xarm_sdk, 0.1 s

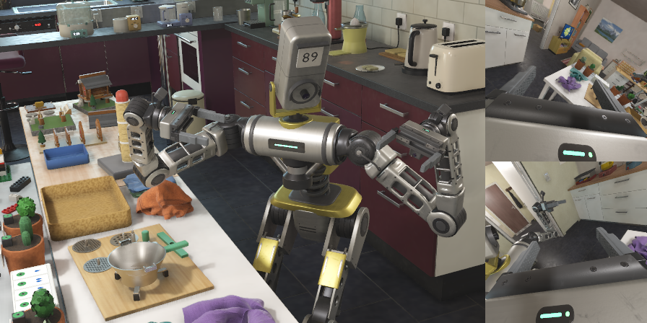R 421 -61 375, -18 97 -17, 97 15 -20, 110. L 310 396 326, 96 -24 -12, -20 -94 27, 110. Base. Camera 1752 764 878, -82 -46 -36, -47 88 -5
right.set_servo_cartesian([421.3, -60.9, 375.5, -131.1, -74.9, 50.7])
right.set_gripper_position(850)
left.set_servo_cartesian([310.1, 395.9, 326.0, 114.3, -72.7, 52.8])
left.set_gripper_position(850)
base.move(0.0, 0.0, 0.0)

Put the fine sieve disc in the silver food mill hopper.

right.set_servo_cartesian([427.1, -76.7, 364.7, -132.1, -73.1, 49.2])
right.set_gripper_position(773)
base.move(0.3, 0.0, 0.0)
